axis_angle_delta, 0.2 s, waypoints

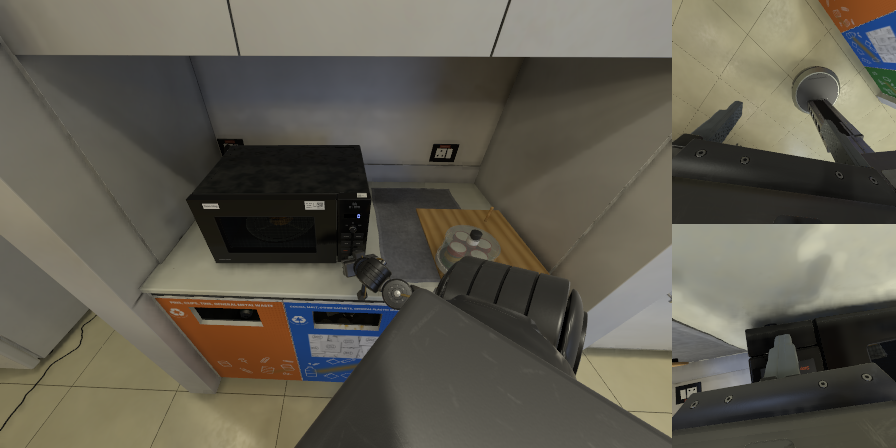R 450 -527 950, 69 -44 -58, 54 84 0, 0. L 348 332 1320, 0 -1 -100, -34 -94 0, 110. Base. Head -48 40. Camera 104 -60 1593, 52 -57 -64, -74 -67 0

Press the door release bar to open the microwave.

right position: 0.8 -0.9 0.2; rotation: -0.70 -0.64 0.31 0.8; gripper: 0.1
left position: 0.2 -0.2 0.0; rotation: 0.67 0.74 0.03 0.2
base: 0.0 0.0 0.0
head: 0.1 0.0
